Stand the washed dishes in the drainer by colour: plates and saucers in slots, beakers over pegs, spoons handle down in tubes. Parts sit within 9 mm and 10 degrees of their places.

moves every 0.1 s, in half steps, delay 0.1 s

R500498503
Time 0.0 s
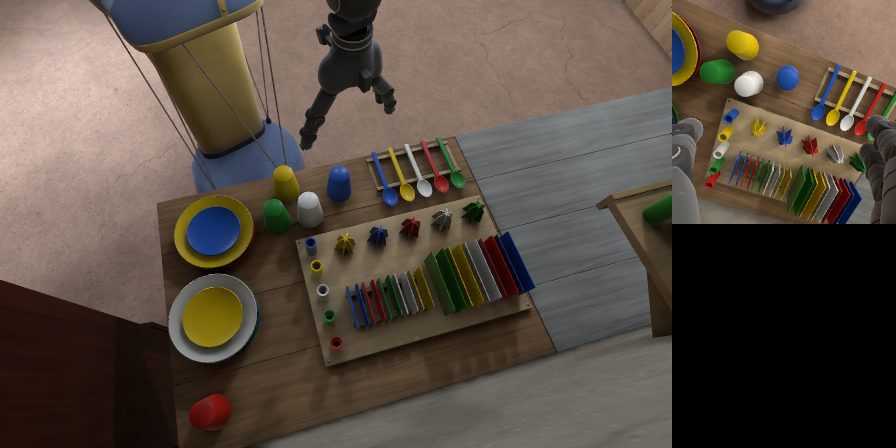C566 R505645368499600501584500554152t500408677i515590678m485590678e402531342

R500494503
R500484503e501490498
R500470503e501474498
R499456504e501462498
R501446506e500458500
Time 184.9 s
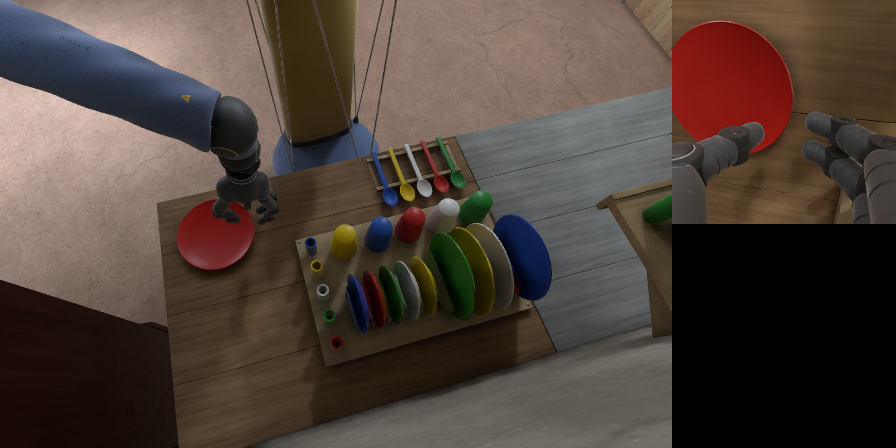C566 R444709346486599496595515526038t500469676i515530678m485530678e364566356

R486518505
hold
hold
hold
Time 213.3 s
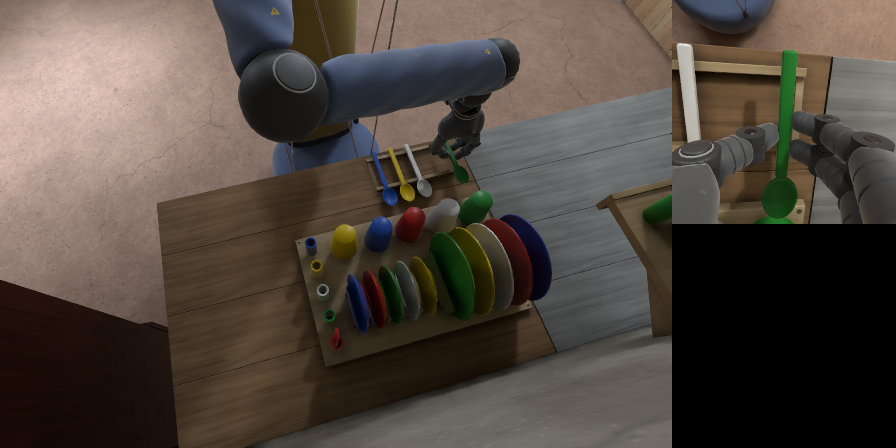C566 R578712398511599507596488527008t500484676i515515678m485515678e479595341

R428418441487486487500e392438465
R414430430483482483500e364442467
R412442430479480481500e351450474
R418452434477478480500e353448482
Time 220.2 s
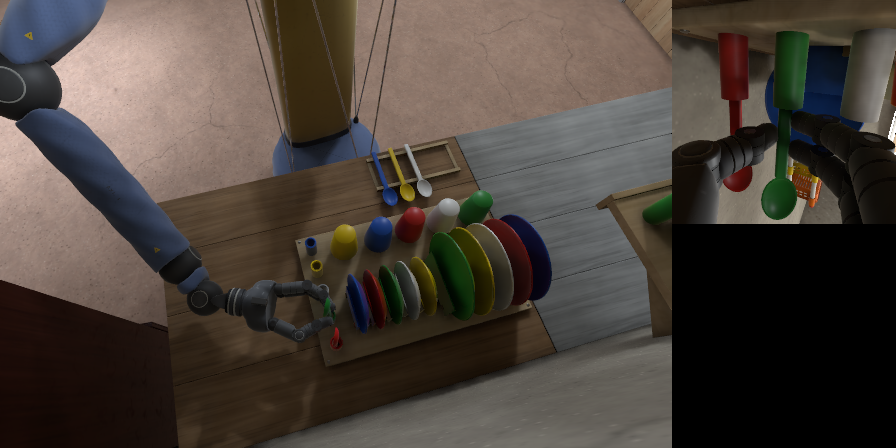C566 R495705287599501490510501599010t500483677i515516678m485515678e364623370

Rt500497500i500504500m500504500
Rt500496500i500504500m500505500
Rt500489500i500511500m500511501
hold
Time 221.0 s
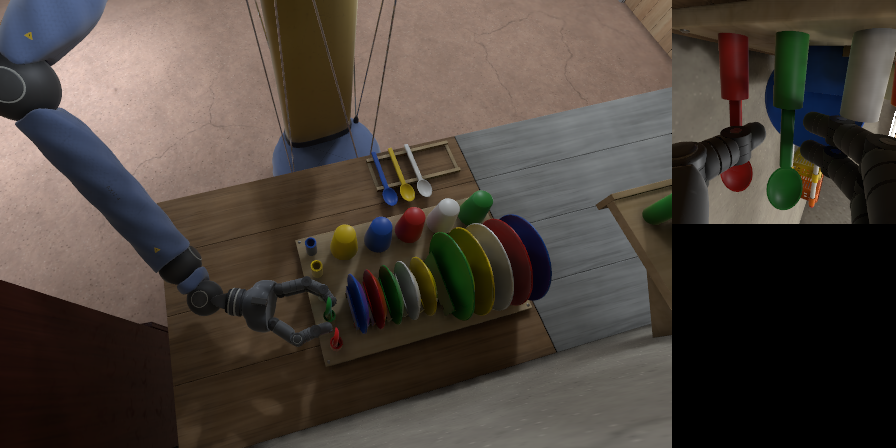C566 R495705287599501490510501599035t500471677i515528678m485528678e364623371

R453480511
R452456527500500502500
R471436546504502506500
R511436571511508515500
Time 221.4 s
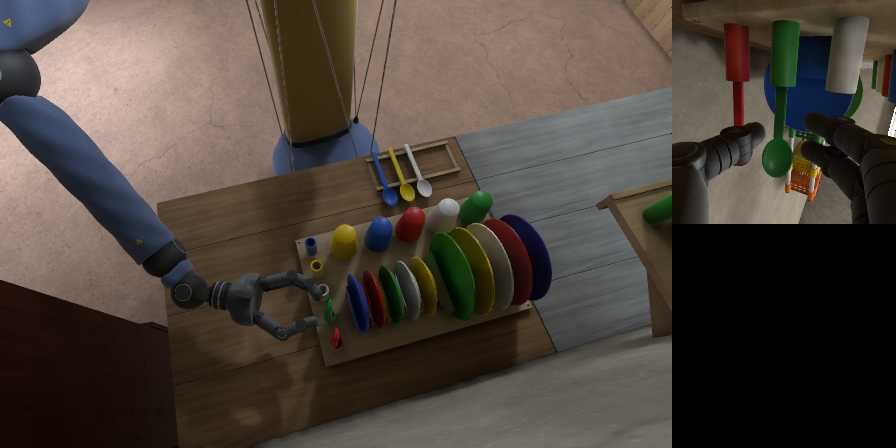C566 R486698292599503488512500599035t500470677i515528678m485528678e353614375

R548448591520514523500
R567464601526518530500
R568474599530520534500e467438510
R566482593530522536500e484450499
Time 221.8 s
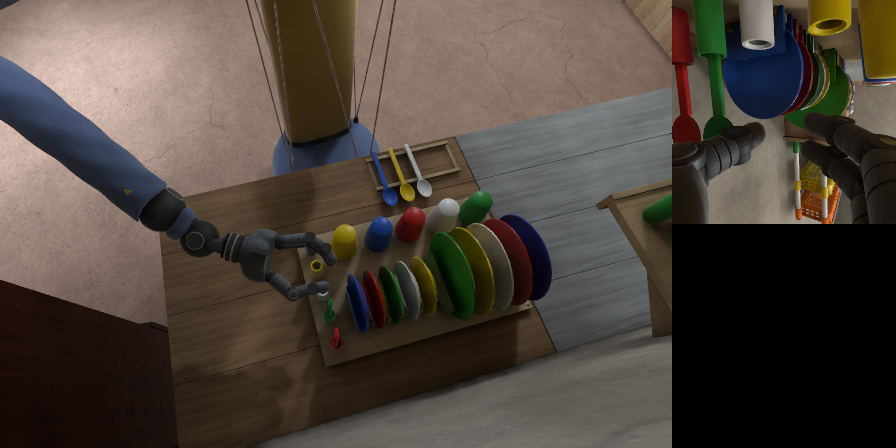C566 R498691311594525478526486595035t500470677i515528678m485528678e343599379

R562486586532522538500
R561490582532522538500
R559490576532522536500
R559492574532522536500e556478442
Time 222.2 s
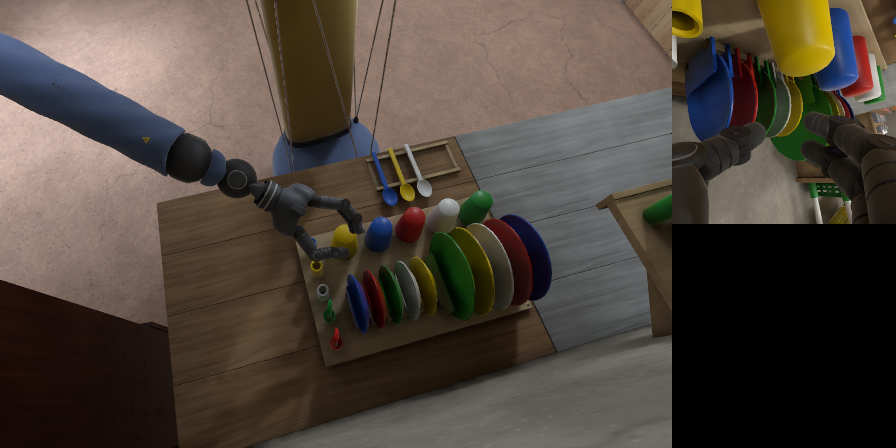C566 R510690328579554472547475585035t500470677i515528678m485528678e345594375

R557496572532522538500e577476425
R556498568530522536500e600474414
R556498564528522536500
R554500560528520534500e634480409
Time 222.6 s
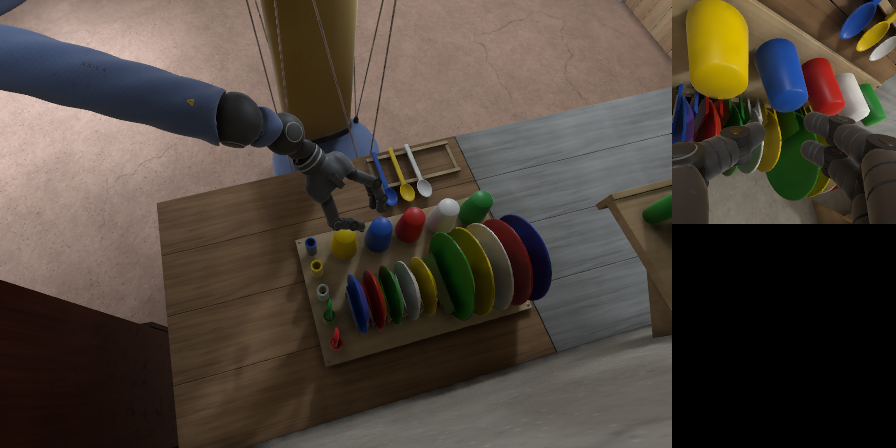C566 R521691342558577474567473569035t500470677i515528678m485528678e365589358

R552502556528520532500e644482415
R550504557528520532500
R552504558526518532500
R552508558526518530500
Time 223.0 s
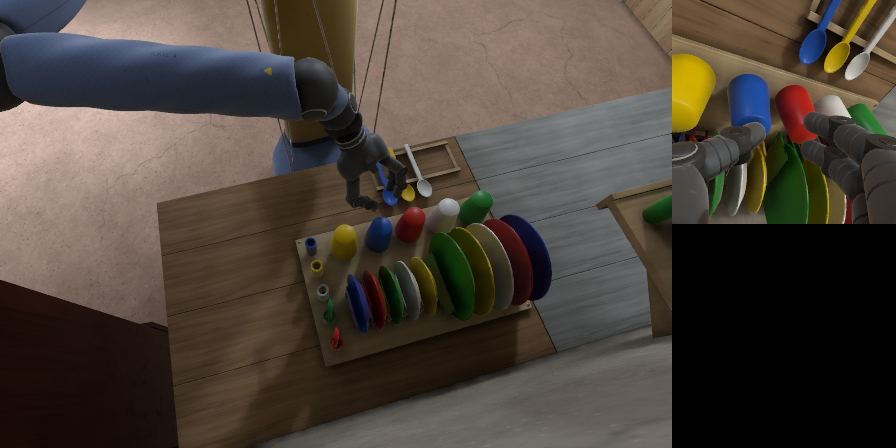C566 R530692354537591483581477555035t500470677i515528678m485528678e396585342

R554510560526520530500
R556514564526520532500e669486465
R560518568526520532500e664490475
R565524577528520532500
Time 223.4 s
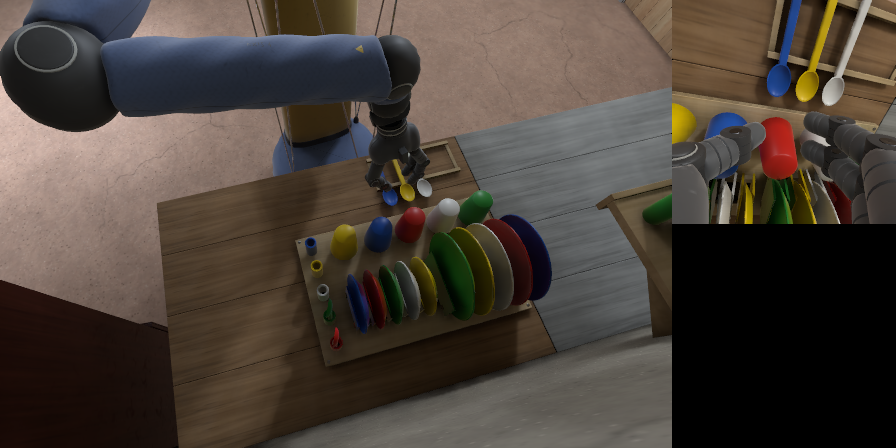C566 R540695367515599496591487539035t500470677i515528678m485528678e429583334

R569530583528520532500
R570540589522516526500e656502506
R568552589513510515500e640488511
R549552569506504506500e597506514
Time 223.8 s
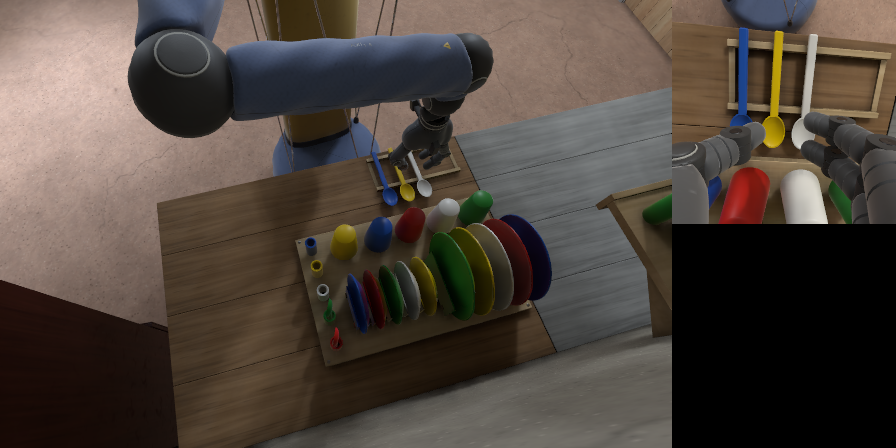C566 R554704385498599510596499527035t500470677i515528678m485528678e462583335

R527548544504502502500e549530513
R509532521
hold
hold
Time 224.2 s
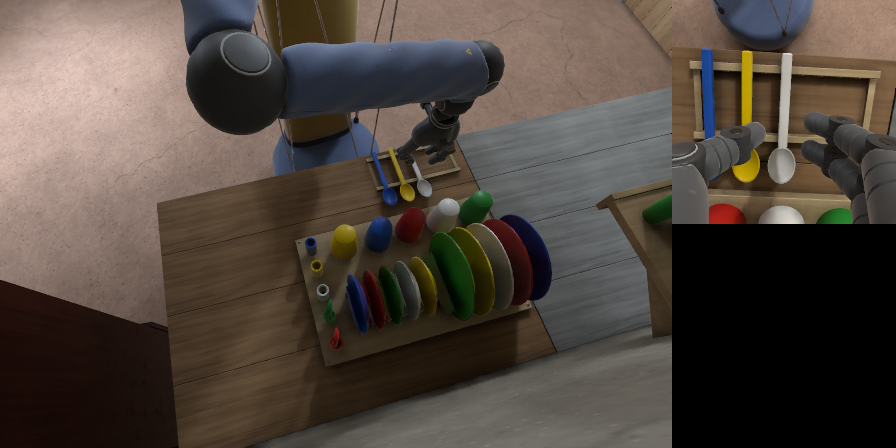C566 R557711391497599512596500526035t500470677i515528678m485528678e468587337

hold
hold
hold
R500518506t500505500i500495500m500495500
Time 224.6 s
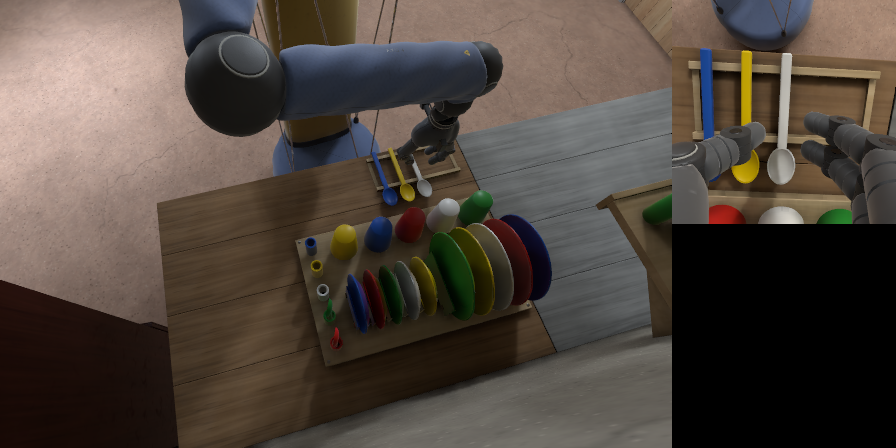C566 R557711391497599512596500526035t500470677i515528678m485528678e469587337

R499538512498498500500
R497550514t500505500i500495500
R499548512t500505500i500494500m500495500
R499544510500500500500t500505500i500495500m500495500
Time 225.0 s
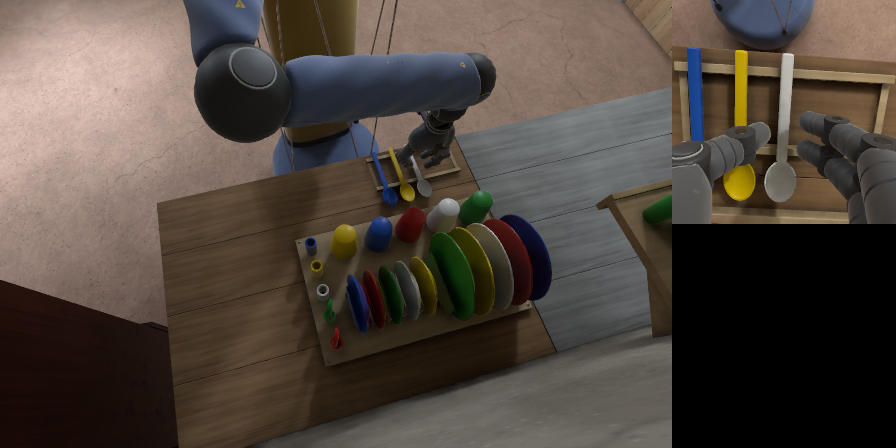C566 R557720393497599512596500527024t500476677i515522678m485523678e470594338

R500536506t500505500i500494500m500495500
R500520506t500505500i500494500m500495500
Rt500505500i500494500m500495500
Rt500505500i500494500m500496500
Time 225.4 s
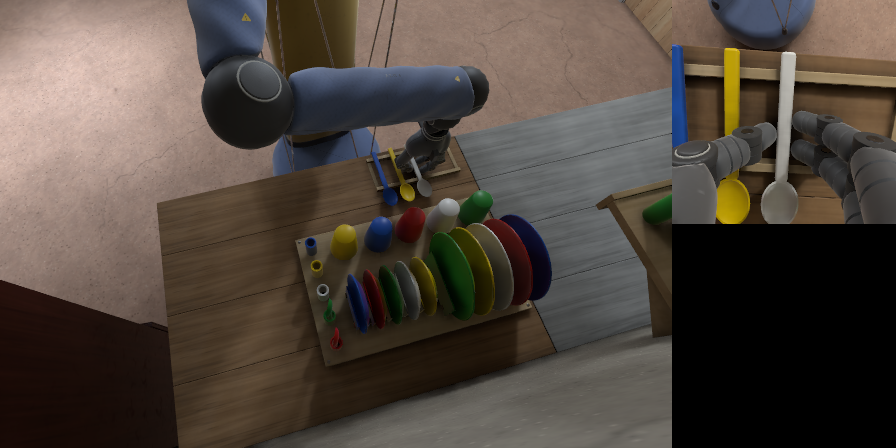C566 R557725393497599512596500527011t500482677i515516679m485517678e470598339

Rt500501500i500498500m500495500
Rt500503499i500497499m500499500
Rt500506497i500495497m500496498
Rt500510495i500492496m500494497
Rt500510496
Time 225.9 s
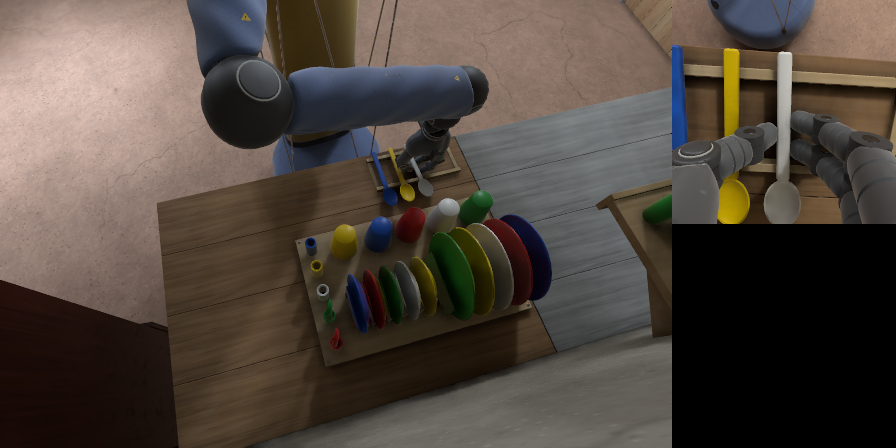C566 R557725393497599512596500527009t500484677i515514678m485516678e470598339

Rm500493498
hold
hold
hold
R502476502e502482496
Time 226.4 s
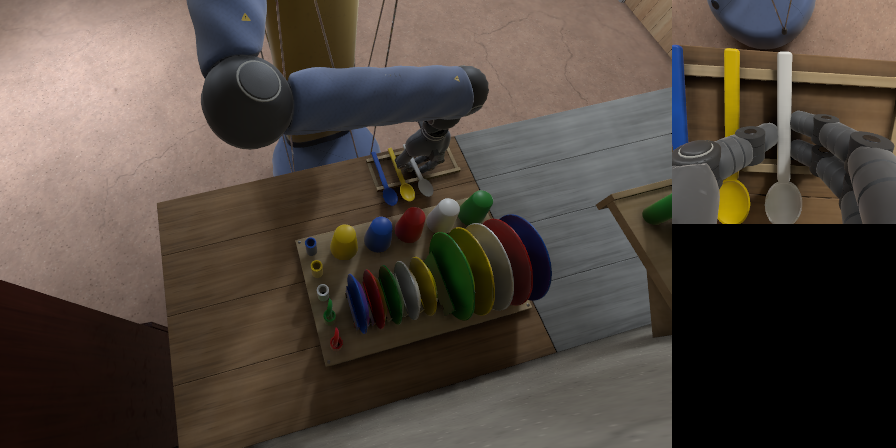C566 R556725393497599512596500527008t500484676i515514678m485516678e470598339

R500450500e499464492
R494426494e485450487
R481418483498496498500e465444484
R455416459491488489500e419434477
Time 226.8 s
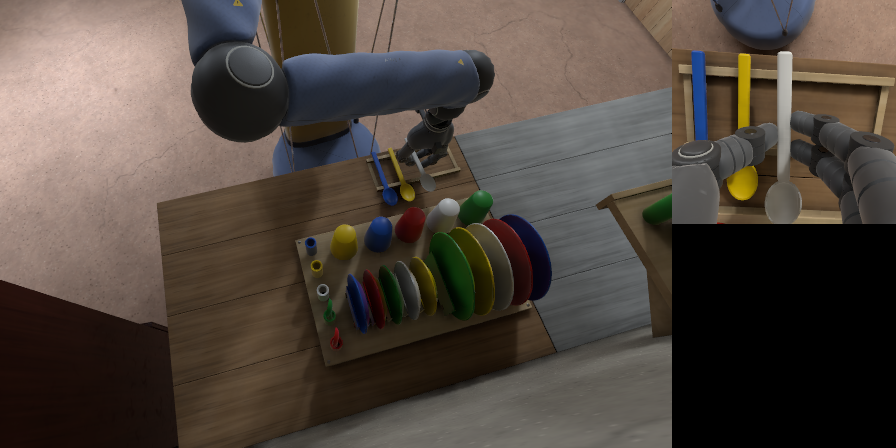C566 R555712391498599511596499528008t500484676i515514678m485516678e466588337

R432424437481480481500e375436476
R422438431478476474500e351448484
R426452435478472472500e344458496
R434464439478474474500e349460504
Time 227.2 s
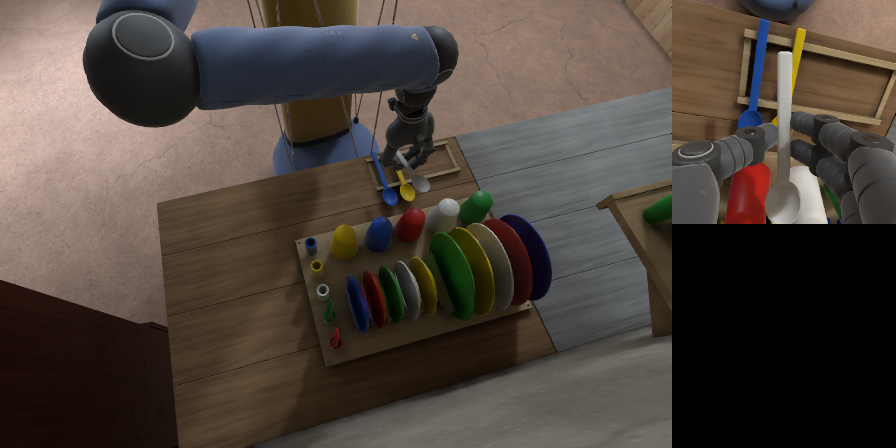C566 R540699377514599497589488545008t500484676i515514678m485516678e438576333

R443472446478476476500e349476510
R447476450478476476500e342496523
R447480454480476477500
R449482454482478477500
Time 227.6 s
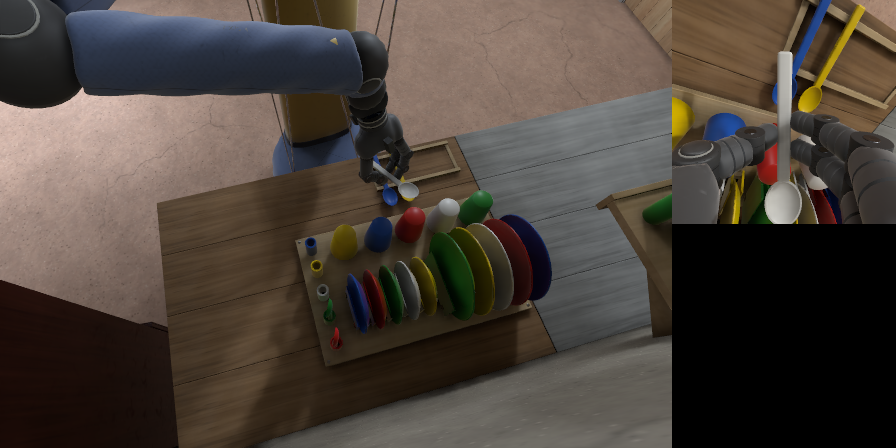C566 R529694365533594487576482562008t500484676i515514678m485516678e407573337

R451484457482478477500
R451484455480478477500
R451486455480478477500e340526580
R449488453480476477500e352520586
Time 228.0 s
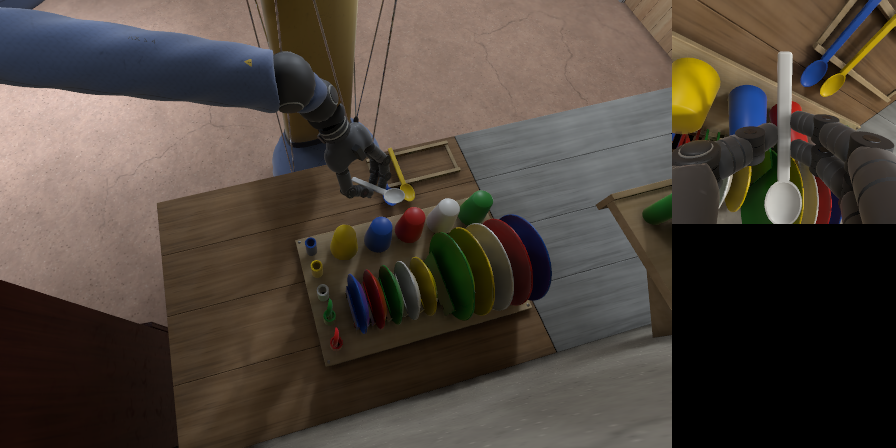C566 R519691355550585481562480576008t500484676i515514678m485516678e374578350

R447488448480474475500e357520595
R444488444478474472500e367520599
R436490434476470468500e381516600
R429490427472468466500e395508595
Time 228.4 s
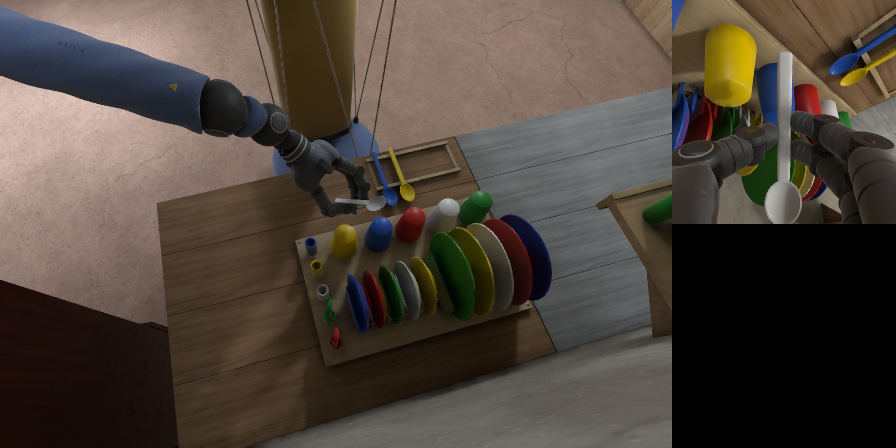C566 R507688343569570481542484589008t500484676i515514678m485516678e348581369

R421492417472468464500
R418494408472468466500
R418500402474470468500
R422506403478474472500e491510511
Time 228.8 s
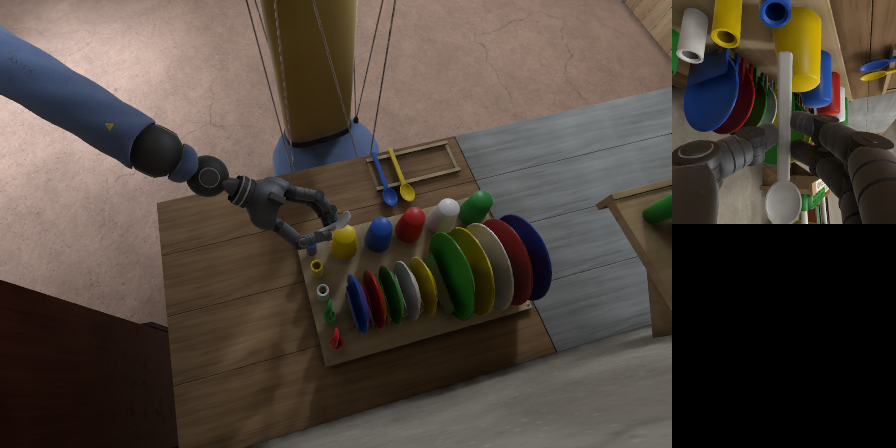C566 R491687324586549487517495598008t500484676i515514678m485516678e336583382

R441512418487484483500
R468518444
R490514471
hold
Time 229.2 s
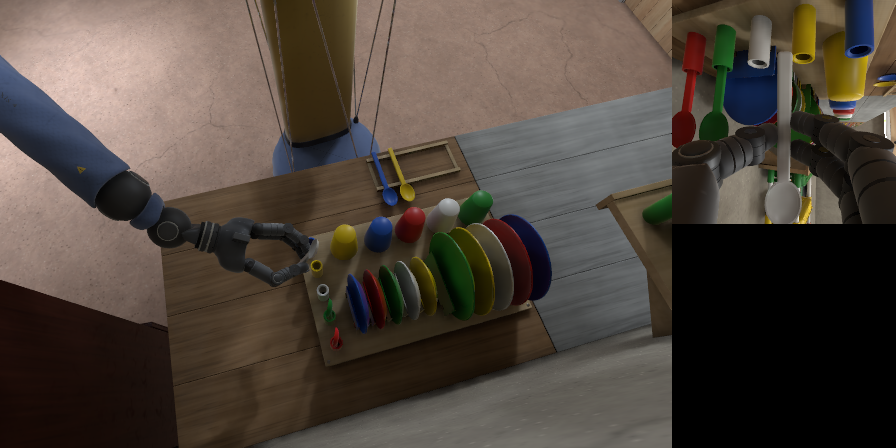C566 R482690311591541491509500600008t500484676i515514678m485516678e338584380

R502496502
hold
hold
R506496494499500492500
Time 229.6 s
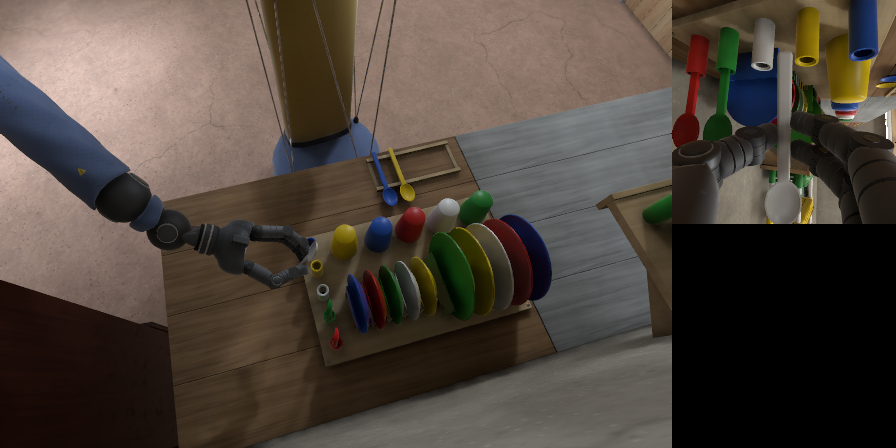C566 R482690311591541491510500599008t500484676i515514678m485516678e338584380

R515496485499502484500
R526496474500502474500
R532496466500502466500
R536500468500502466500
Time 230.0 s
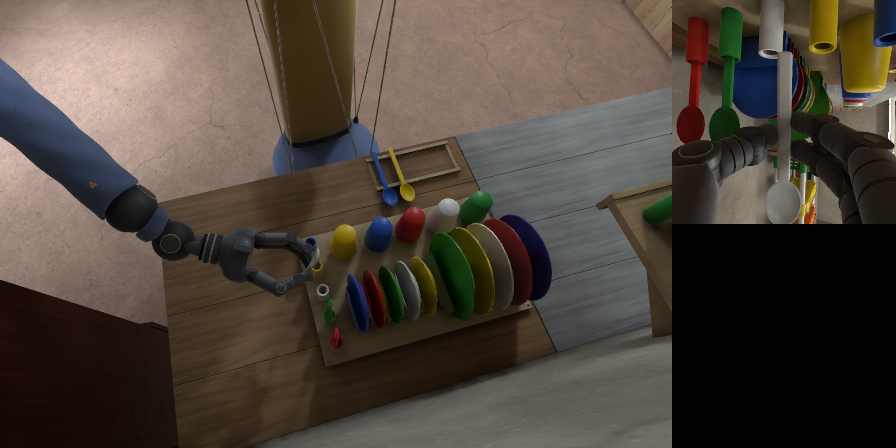C566 R487689305596525491510498599008t500484676i515514678m485516678e342592377

R532508474500502472500
R523512486499502482500
R510518497
R502520504500502498500
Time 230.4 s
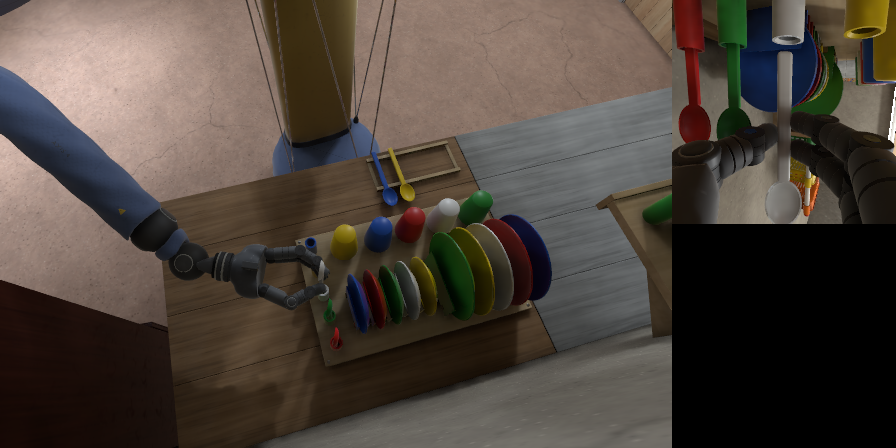C566 R491692301599512490510496599008t500484676i515514678m485516678e348603374

R502518504
R502512502
hold
hold
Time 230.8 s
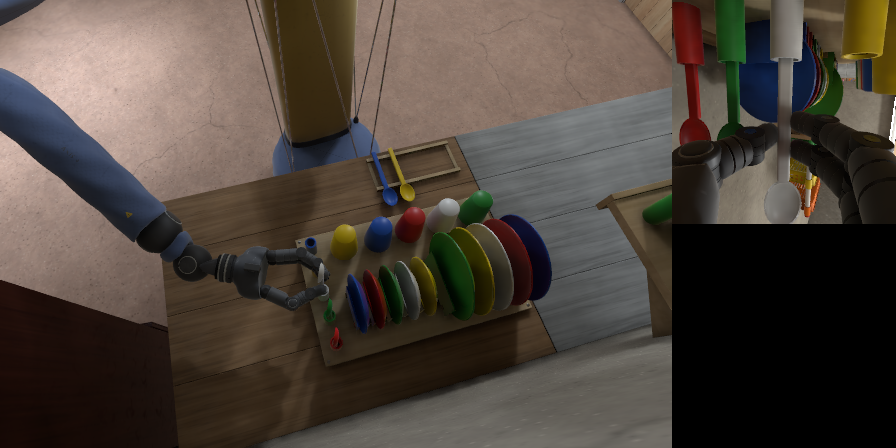C566 R491695301599512490511496599008t500484676i515514678m485516678e350605374

hold
R500520502
R500544502i500493498m500493497e525530490
R502550502
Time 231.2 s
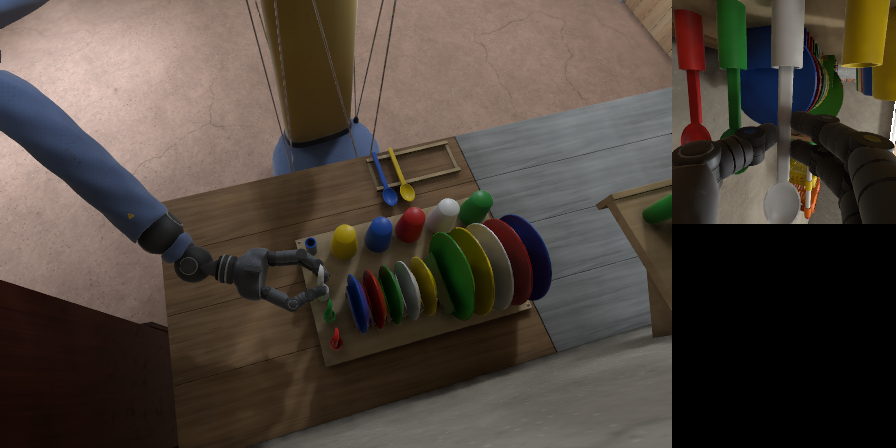C566 R491700301599512490511496599008t500484676i515514678m485515678e352607373

R502538502
R500522504
hold
hold
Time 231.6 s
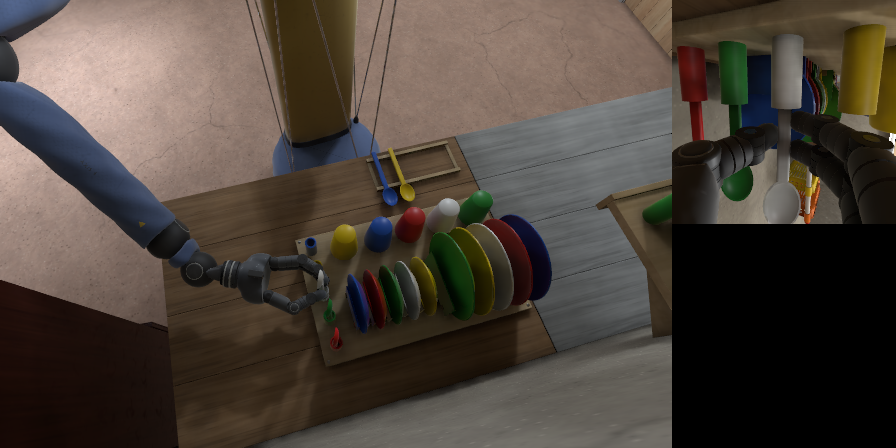C566 R491705301599512490511496599008t500484676i515515678m485515677e354611373

Rt500507498i500494498m500495498
Rt500502499i500498499m500498499
Rt500499500i500501500m500501500
Rt500498500i500502500m500502500
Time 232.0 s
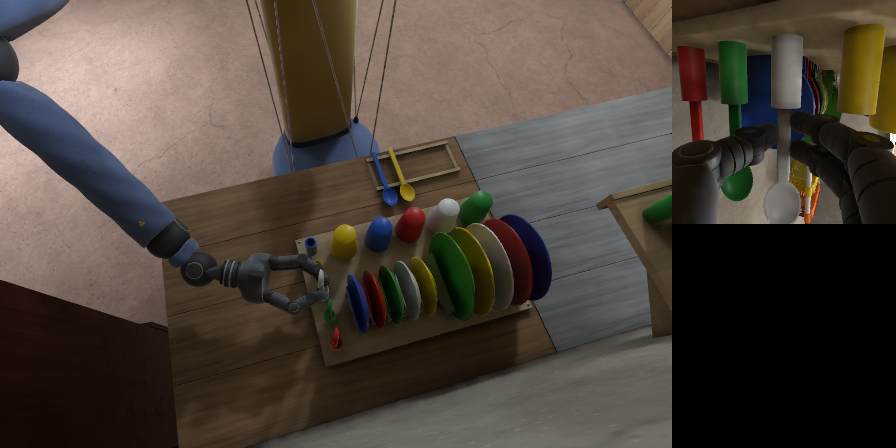C566 R491705301599512490511496599010t500483677i515515678m485516678e354611373

Rt500497500i500504500m500503500
Rt500496500i500504500m500504500
Rt500489500i500512500m500511500
Rm500509501
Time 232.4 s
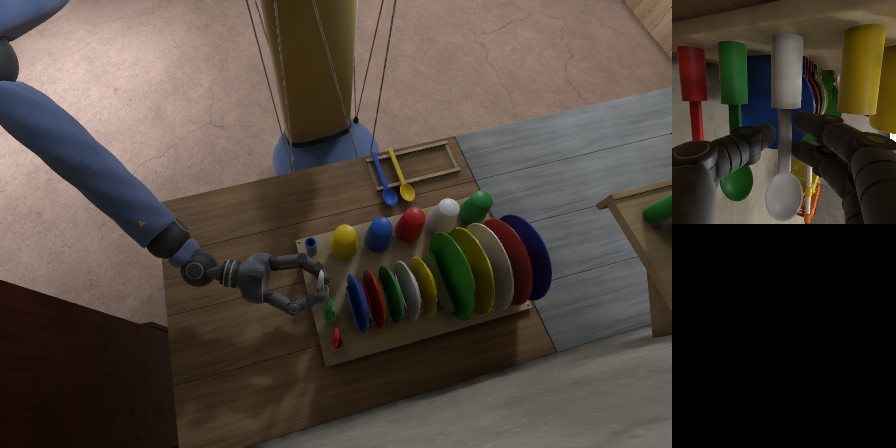C566 R491705301599512490511496599021t500477677i515521679m485521678e354611373

hold
Rm500503500
R498494502
R476486504
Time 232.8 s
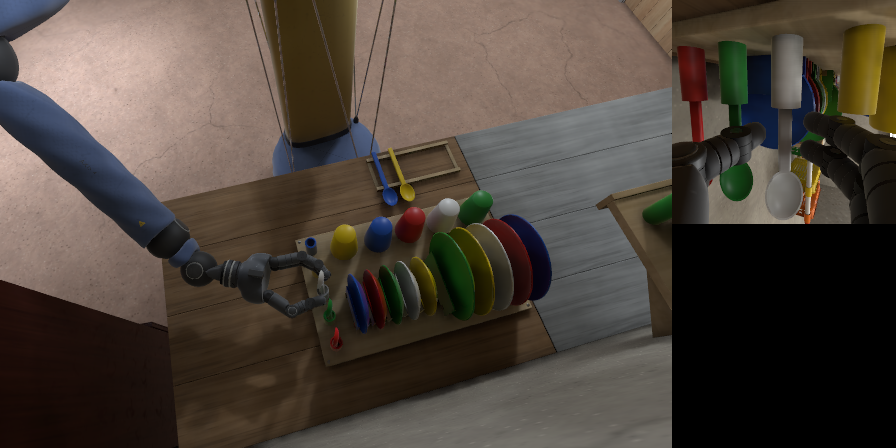C566 R491705301599512490511496599035t500471677i515528679m485528678e354611373

R453474511
R452450527502502502500
R473428544506504506500
R515430569515512517500
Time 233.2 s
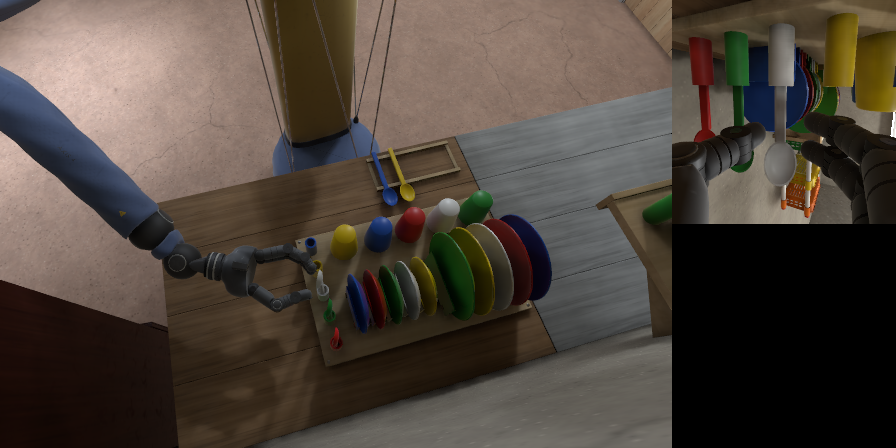C566 R483696306598514488513495599035t500471677i515529679m485528678e343602379

R552448592524518530500e454430527
R568466597528522536500e473440512
R566478589530524536500
R561488580532524536500
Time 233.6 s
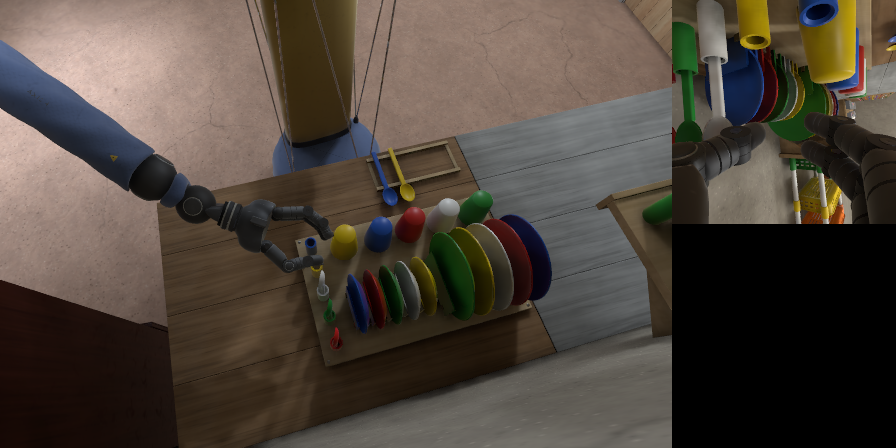C566 R494690324589539478532481593035t500471677i515529679m485528678e337590382

R559490574532524538500
R558492568530524538500
R556494568530524538500e563480432
R556496564530524536500e586472414
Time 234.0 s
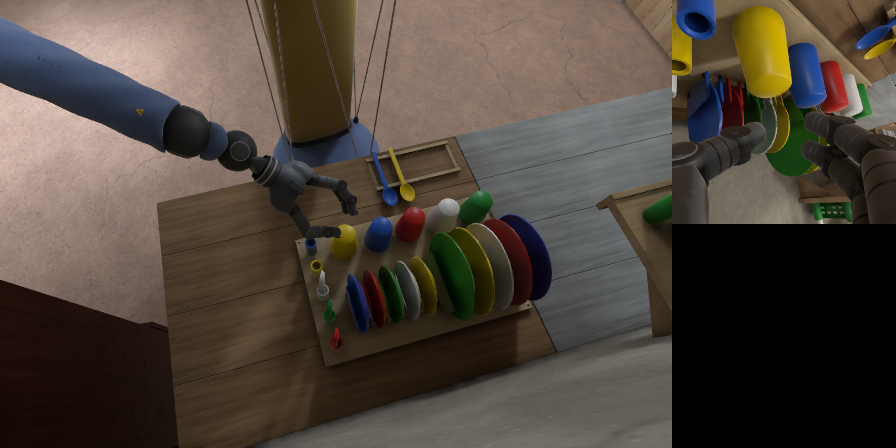C566 R506689339571566475554473580035t500471677i515529679m485528678e345587373

R556498560530524536500e609476403
R554502556528522534500e623484404
R551504551526520532500e634484409
R549504549526520532500e648474410
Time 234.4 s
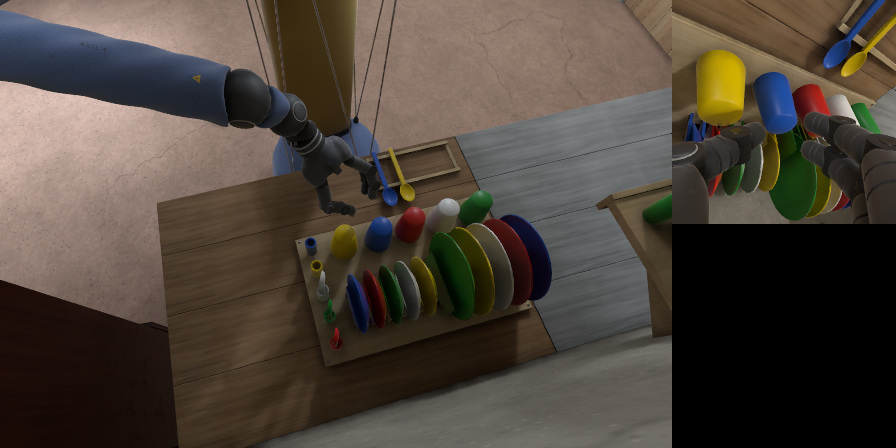C566 R515691351549584479572474564035t500471677i515529679m485528678e369583354

R549506549526520532500e658466414
R549508549524520530500
R549512551524520530500
R551514553524520532500
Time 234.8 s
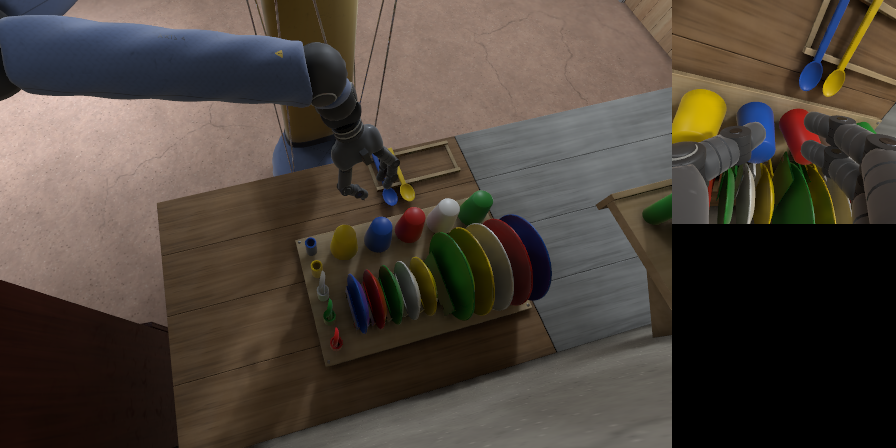C566 R524693361529595489585480549035t500471677i515529679m485528678e401578339

R554516558526522532500
R560524564528522532500e664502475
R563532570528522532500e659512485
R567544577522518528500
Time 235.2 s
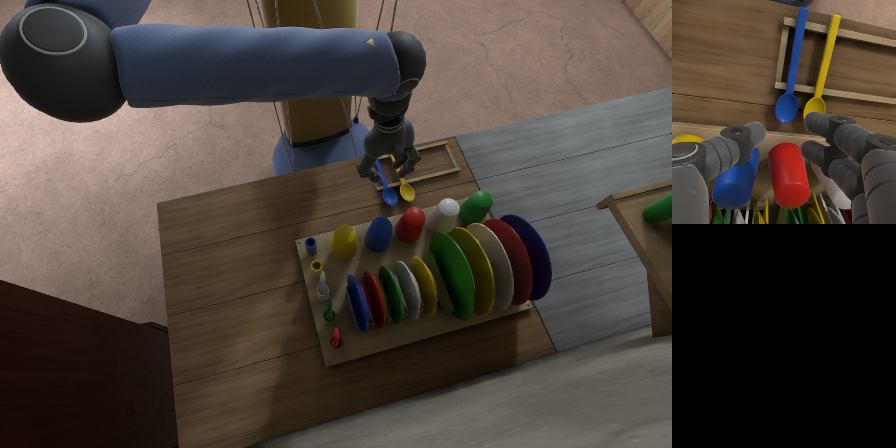C566 R535698374506600504594493532035t500471677i515529679m485528678e435578333

R565556580517512521500
R548558565509506511500
R525552542
R509532519500502500500
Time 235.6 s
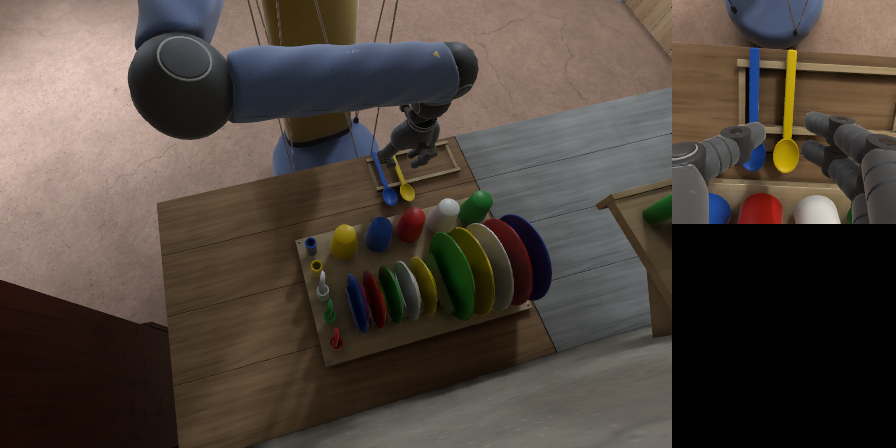C566 R545709387496599512596500526035t500471677i515529679m485528678e455588335

hold
hold
R502518506500498500500t500503500i500496500m500498500
R499538512t500505500i500494500m500495500
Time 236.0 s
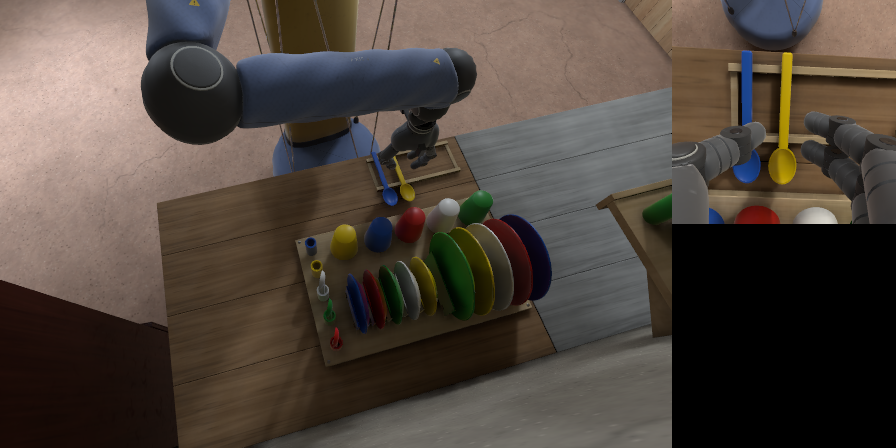C566 R545712388497599512597500526034t500471677i515528679m485528678e456590335

R499548514500498500500t500505500i500494500
R499546510t500505500i500494499m500495500e500530506
R497544508t500505500i500494500m500495500e502526506
R499536508t500505500i500494500m500495500e496522504
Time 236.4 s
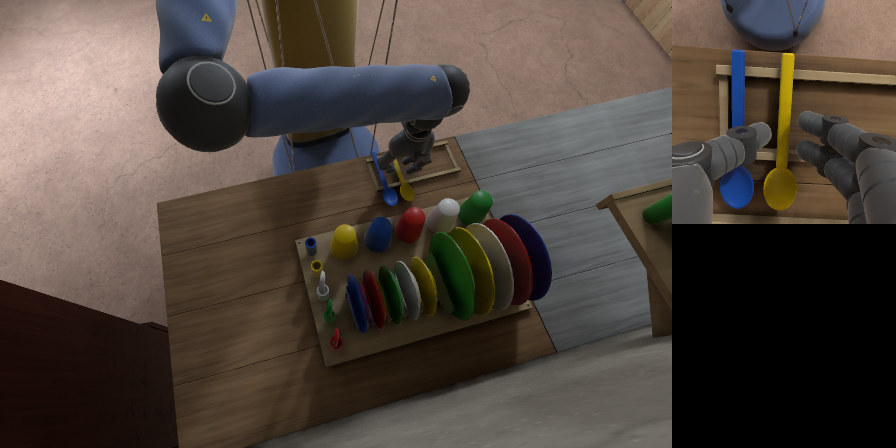C566 R545723389496599512596500527021t500478677i515521678m485522678e457597337

R500518506t500505500i500495500m500495500
Rt500505500i500494500m500495500
R500500502t500505500i500494500m500496500
Rt500505500i500494500m500495500
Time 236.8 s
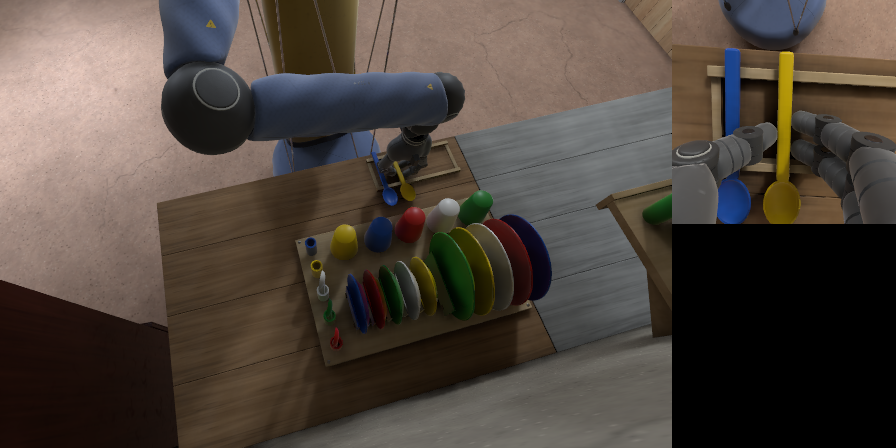C566 R544725390497599512596500527010t500483677i515515679m485517678e457599337

Rt500500499i500499499m500495500
Rt500504498i500496498m500498499
R500500502500500500500t500508496i500493497m500496498
Rt500512496i500491497m500494498
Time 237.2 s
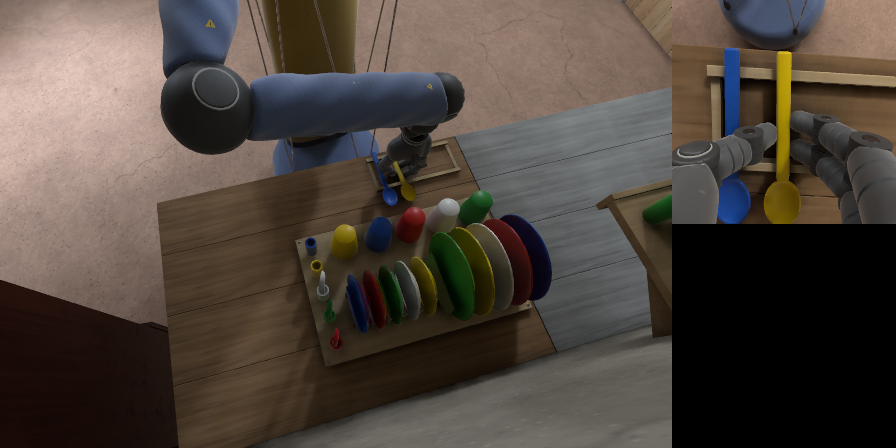C566 R544725390497599512596500527009t500483677i515514678m485516678e457599337

Rm500494498
hold
Rt500509496m500493497
hold
R502496502
R502476502
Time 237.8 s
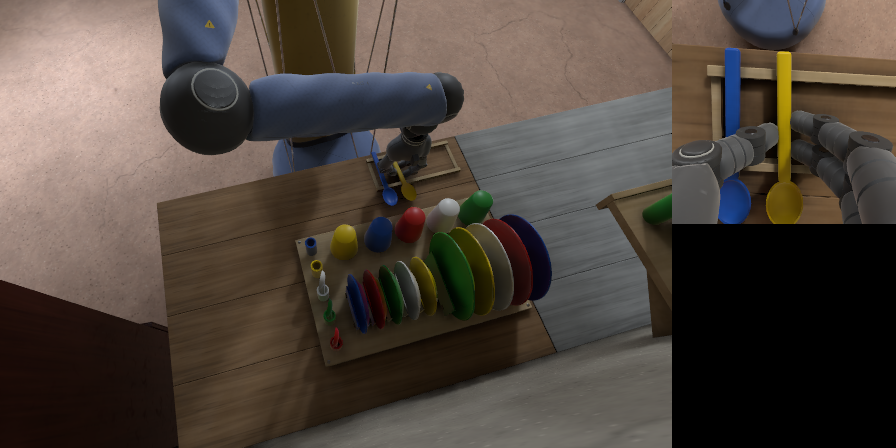C566 R544725390497599512596500527008t500484676i515514679m485516678e457599337

R500452502
R490434493498498500500
R477428480496496498500
R452430463489488487500e415444486
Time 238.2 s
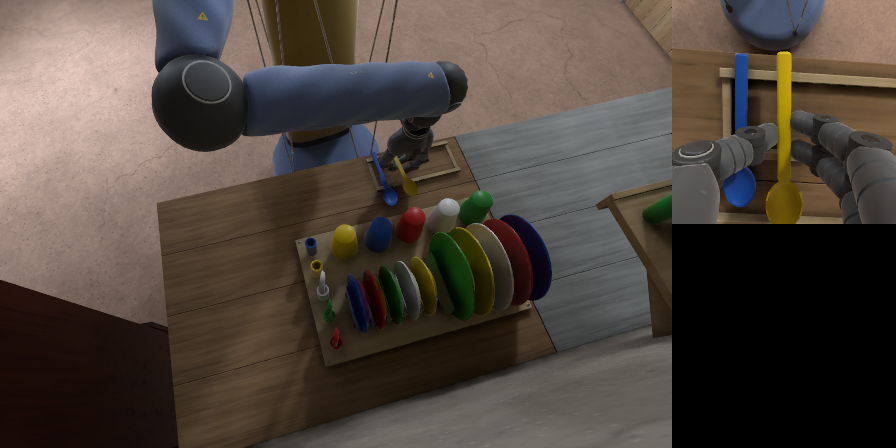C566 R543715389497599511596500528008t500484676i515514679m485516678e452591335

R431438447481478479500e370444489
R427448445478474474500e348452496
R433460449478472472500e347456508
R443468456478474474500e352472518
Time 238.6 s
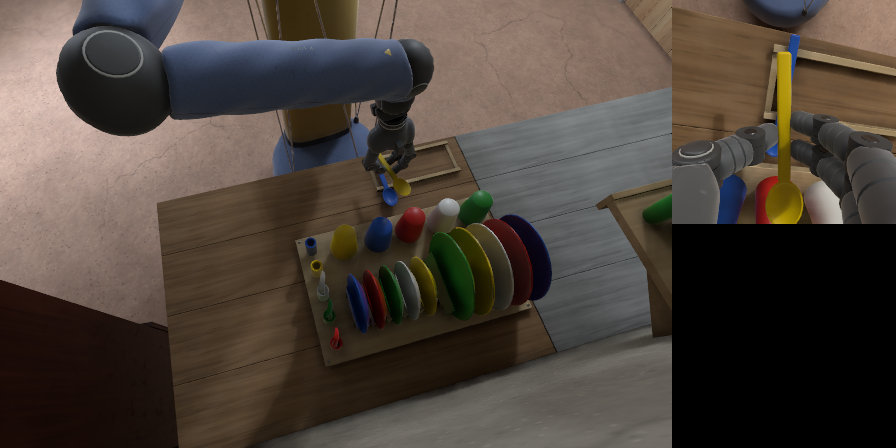C566 R530704377512599499590490543008t500484676i515514679m485516678e424580334

R451472461478476476500e350492528
R454476465478476476500e339508539
R454478465480476477500e334514553
R454480465480476477500e331522567
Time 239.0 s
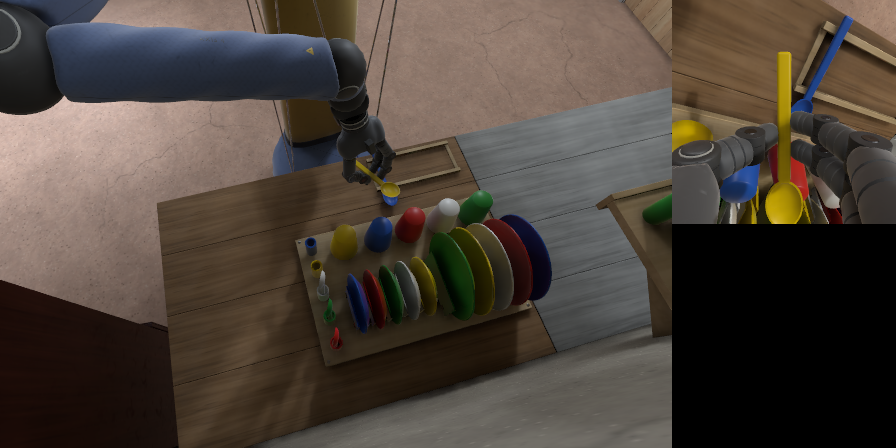C566 R520698368531594488577483561008t500484676i515514679m485516678e394579342

R454482465480478475500e330522581
R454484465480478475500
R454484465480476475500
R452484463478474474500
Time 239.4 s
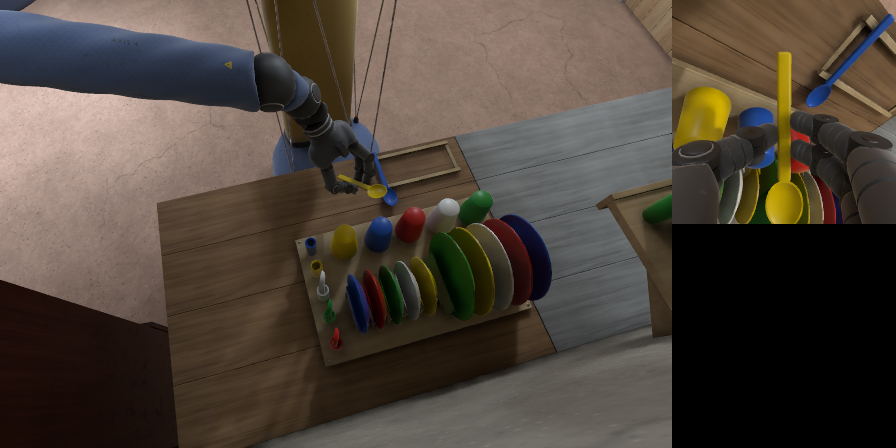C566 R510695360549585482562480576008t500484676i515514679m485516678e362583358

R449482456476472470500
R443482450474470468500
R438484444474468466500e399494602
R436484440474468466500
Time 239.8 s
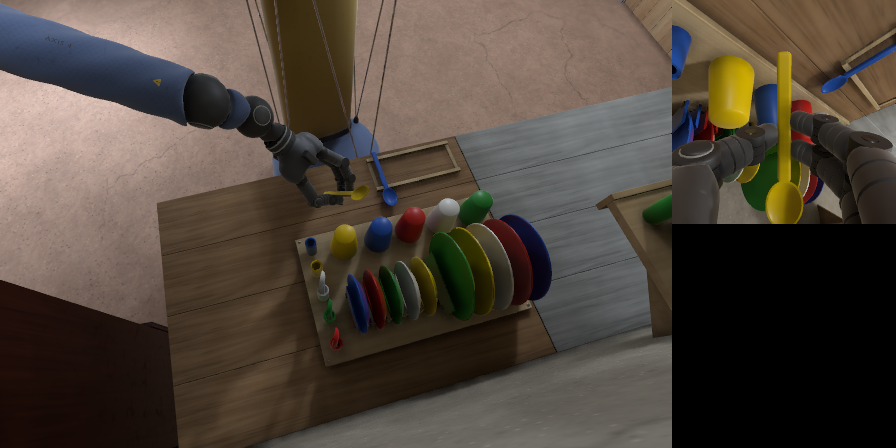C566 R500691350569570480541484590008t500484676i515514679m485516677e338584379

R432486433472468466500
R429490425474468466500
R425494419476472470500
R439502426481480479500
